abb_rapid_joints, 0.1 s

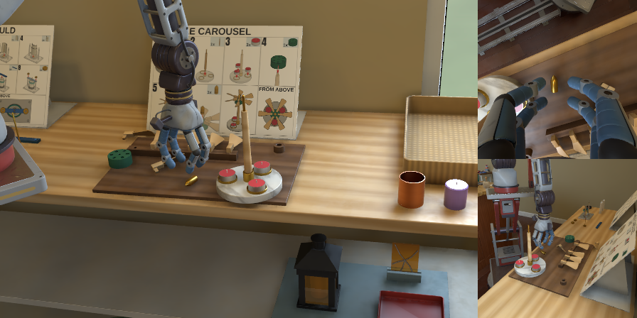R joints -15 54 115 -2 13 -97, 598 118 68, -3 -2 -100, -41 91 0, 34, tips 18 -25 147, 18 24 147, -18 24 146, -18 -25 147. Torso joints 600. Base. Camera 59 -1078 731, 44 77 -45, 85 -52 -7
MoveAbsJ [-14.7,53.7,114.8,-2.4,13.5,-97.3], vmax, fine, tool0;
g_MoveTo 33.6;
Set_thumb [18.4,-25.1,146.6];
Set_index [18.4,24.5,146.7];
Set_middle [-18.4,24.5,146.3];
Set_ring [-18.4,-25.0,146.7];
Set_torso [599.5];
Set_base [0.0,0.0,0.0];

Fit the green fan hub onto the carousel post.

MoveAbsJ [-14.2,53.7,118.7,-2.4,7.5,-97.8], vmax, fine, tool0;
g_MoveTo 33.8;
Set_thumb [18.4,-25.4,146.7];
Set_index [18.4,24.4,146.7];
Set_middle [-18.4,24.8,146.4];
Set_ring [-18.4,-24.7,146.1];
Set_base [0.0,-0.1,0.0];
